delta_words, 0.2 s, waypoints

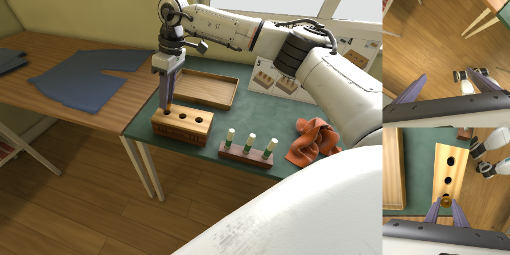R -85 365 447, -17 98 -11, -32 -16 -93, 34. L -425 275 56, 0 100 0, 87 0 50, 128. Base. Head -30 48. Camera 1288, 0 74 67, 100 0 0

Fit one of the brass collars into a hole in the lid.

R down 10 near 4 tipnear 1 close 10 L right 0 B500500500
